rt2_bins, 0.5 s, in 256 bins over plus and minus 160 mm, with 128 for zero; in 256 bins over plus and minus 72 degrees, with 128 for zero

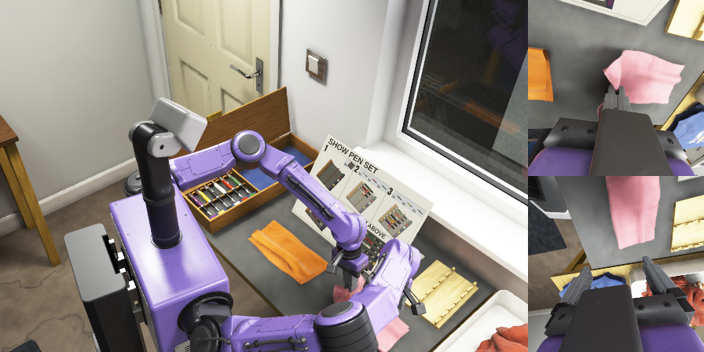R 496 -256 170, 0 0 -100, 97 23 0, 92. L 523 -85 67, 4 -18 -98, 25 -95 19, 4. Base. Camera -116 -810 1309, 33 67 -66, 89 -45 0

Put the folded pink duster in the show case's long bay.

0 128 128 128 128 128 128 5 129 126 130 128 128 128 255 128 128 128
